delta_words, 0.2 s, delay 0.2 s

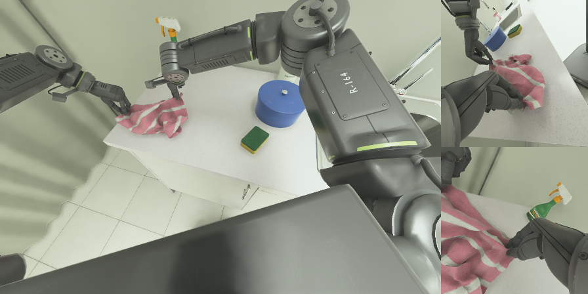R -166 386 460, -1 100 2, -41 -2 91, 0, tips 12 31 106, 19 40 105, 5 41 106, -8 36 47, -18 35 42. L -356 409 400, 0 100 0, -99 0 -15, 0, tips 12 -32 106, 20 -42 106, 6 -43 107, -8 -35 48, -18 -34 43. Camera 1389, 0 86 52, 100 0 0

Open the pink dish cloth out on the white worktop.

R right 24 up 85 near 51 ccw 3t502517494i499494498m499493496r500500500l500500500 L right 13 up 99 near 20 ccw 4 tipright 2t502478492i498509496m498510495r499499499l500499500
